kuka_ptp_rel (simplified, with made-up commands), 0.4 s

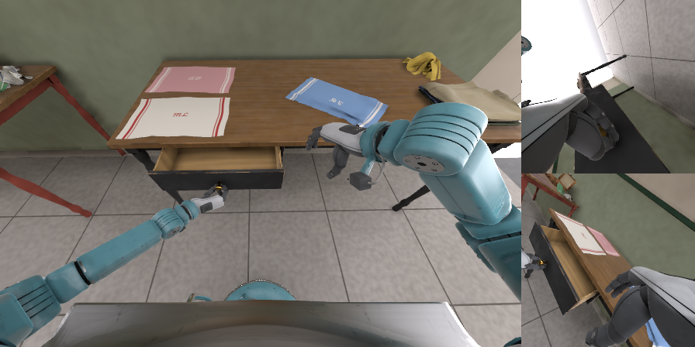R joints 48 42 -32 143 42 -94 39, 443 -148 950, 14 7 -99, 90 40 16, 72, tips 15 3 124, 21 91 126, 4 90 125. L joints 20 41 -50 93 26 4 -68, 515 163 689, 93 -3 -36, 4 100 1, 0, tips 9 -39 121, 20 -38 119, 8 -52 124. Torso joints 236. Base. Head 0 55. Camera 170 0 1279, 57 0 -82, 0 -100 0

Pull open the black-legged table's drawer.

R: GRIP(71.7)
L: PTP_REL {A1 -2.50, A2 0.24, A3 1.57, A4 1.46, A5 -0.58, A6 -0.05, A7 -0.69}
